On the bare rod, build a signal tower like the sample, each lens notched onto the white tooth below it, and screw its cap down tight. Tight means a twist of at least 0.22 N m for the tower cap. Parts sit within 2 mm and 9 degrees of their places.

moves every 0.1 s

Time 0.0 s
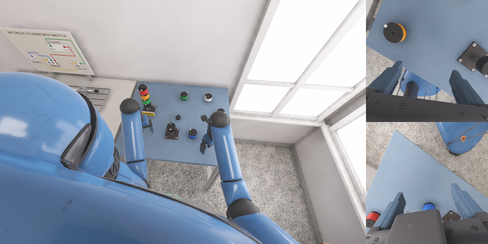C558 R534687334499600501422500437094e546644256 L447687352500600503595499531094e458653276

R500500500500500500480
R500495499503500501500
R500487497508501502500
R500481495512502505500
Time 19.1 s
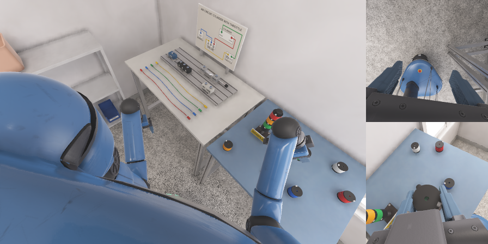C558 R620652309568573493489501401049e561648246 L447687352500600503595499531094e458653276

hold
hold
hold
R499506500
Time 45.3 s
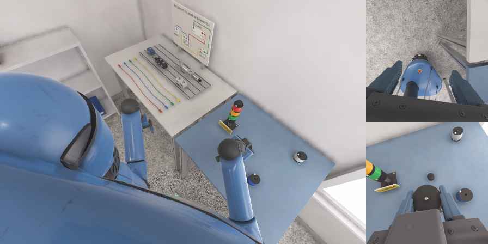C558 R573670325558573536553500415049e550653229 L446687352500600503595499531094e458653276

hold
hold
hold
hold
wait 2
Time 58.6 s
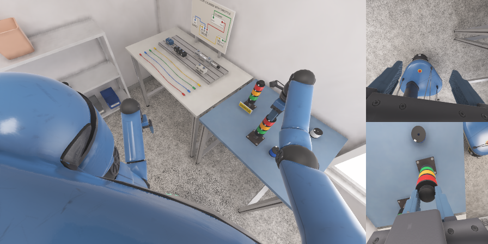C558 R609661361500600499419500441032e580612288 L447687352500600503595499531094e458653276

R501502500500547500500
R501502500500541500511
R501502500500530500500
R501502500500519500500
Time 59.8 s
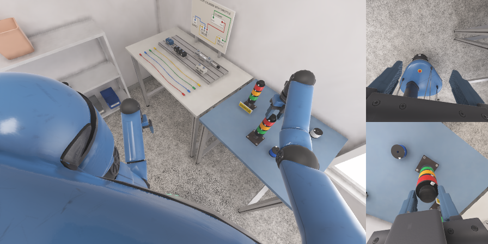C558 R609662361500600499401500516043e580612287 L447687352500600503595499531094e458653276

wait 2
R499499500
hold
R499499500
hold
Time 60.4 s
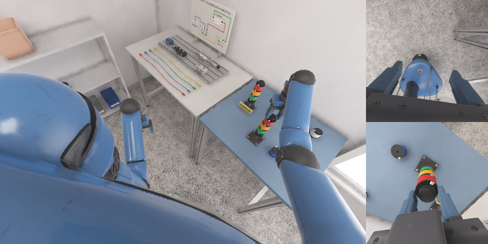C558 R609662361500600499401500516043e580612287 L447687352500600503595499531094e458653276

hold
R500500499500477500500
R500499499500454500500
R500499499500447500500
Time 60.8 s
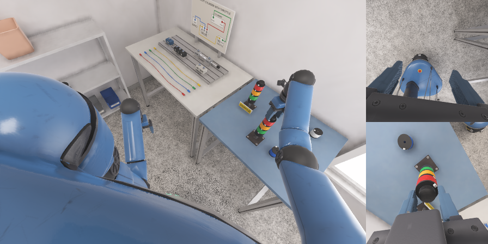C558 R609662361500600499402500481043e580612287 L446687352500600503595499531094e458653276

R500499499500446500500
R500499500500446500500
R500499500500446500500
R500500500500446500500
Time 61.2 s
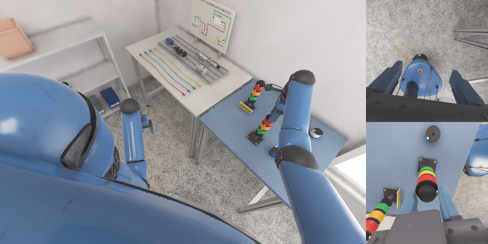C558 R609662361501600500448500415043e580612287 L446687352500600503595499531094e458653276

R500500500500446500500
R500500500500446500500
R500500499500446500500
R500500499500446500500
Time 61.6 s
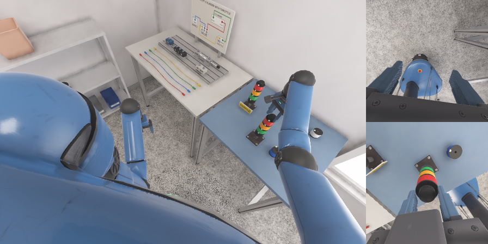C558 R609662361501600500528500404043e580613287 L446687352500600503595499531094e458653276

R500500500500446500500
R500500500499446500500
R500499500499447500500
R500499500500446500500
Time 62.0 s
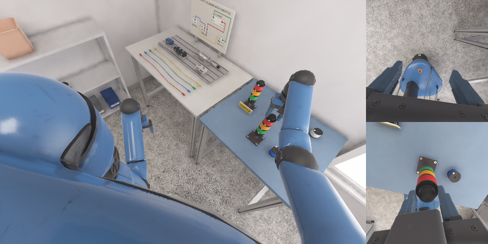C558 R609662361500600500590500456043e580613287 L446687352500600503595499531094e458653276

R500500500500446500500
R500500499500446500500
R500499500500446500500
R500500500500446500500
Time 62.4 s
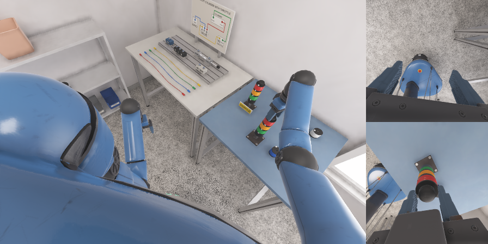C558 R609662361500600500593500537043e580613287 L446687352500600503595499531094e458653276

R499500500500446500500
R500499499500446500500
R500499500500446500500
R500500500500446500500
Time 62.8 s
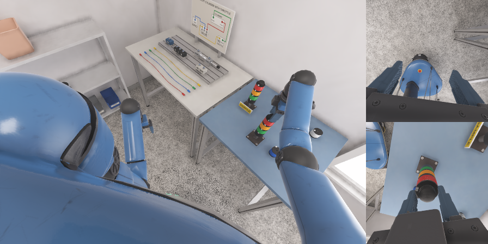C558 R609662361499600500535500594043e580612287 L446687352500600503595499531094e458653276

R500500500500446500500
R500499499500446500500
R500499499500447500460
R500500500500452500460
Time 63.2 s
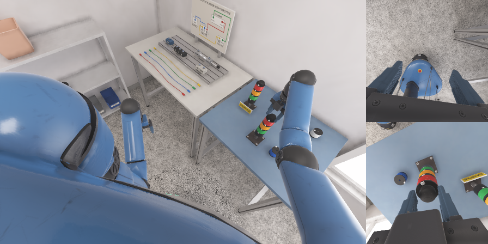C558 R609662361499600500454500589043e580612287 L446687352500600503595499531094e458653276

R500500500500459500460
R500499500500470500500
R500500500500484500462
R500500499500513500500
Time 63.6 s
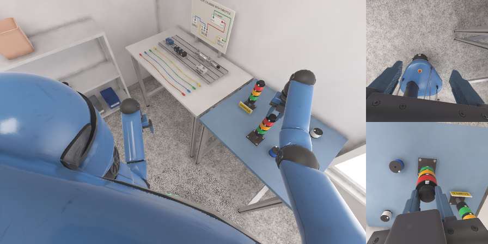C558 R609662361500600499421500562032e580612287 L447687352500600503595499531094e458653276

R500500499500541500500
R500500499500553500500
R500500500500554500500
R500500500500554500500
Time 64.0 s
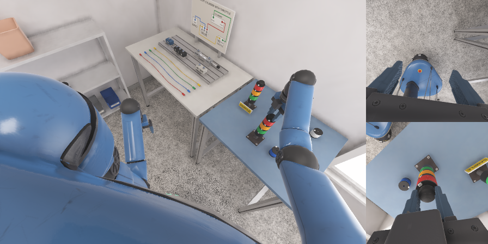C558 R609662361499600500489500599032e580612287 L447687352500600503595499531094e458653276

R500500500500554500500
R500500500500554500500
R500500500500554500500
R500500500500554500500
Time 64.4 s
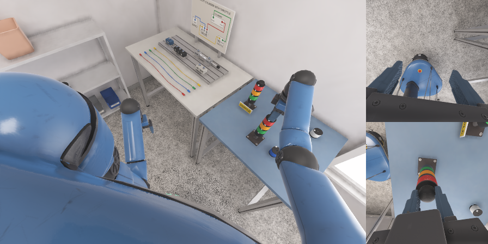C558 R609662361499600500558500582032e580612287 L446687352500600503595499531094e458653276

R500500500500554500500
R500500500500554499500
R500500500500554499500
R500500500500554500500
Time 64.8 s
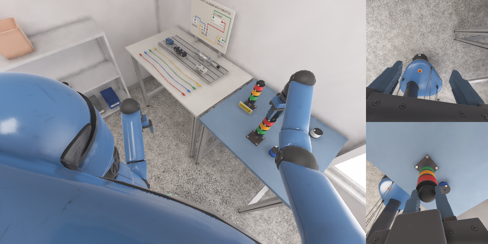C558 R609662361500600500600500502032e580613287 L446687352500600503595499531094e458653276

R500500500500554500500
R500500499500554500500
R500500499500554500500
R500500499500554500500
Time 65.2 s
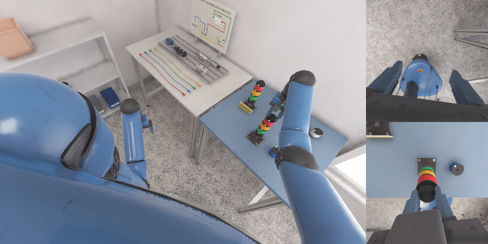C558 R609662361500600500576500435032e580613287 L446687352500600503595499531094e458653275

R500500499500554500500
R500500499500555500500
R500500499500554500500
R500500499500554500500
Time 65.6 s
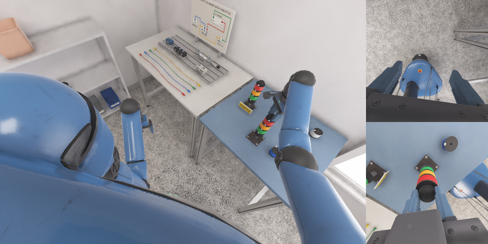C558 R609662361500600500502500400032e580613287 L446687352500600503595499531094e458653275

R500500499500554500500
R500500499499554500500
R500500499499554500500
R500500499500554500500
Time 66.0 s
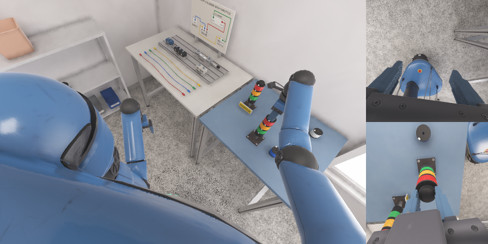C558 R609662361500600500421500439032e580612287 L447687352500600503595499531094e458653275

R500500499500553500500
R500500499500548500500
R500500499500542500511
R500500499500531500500
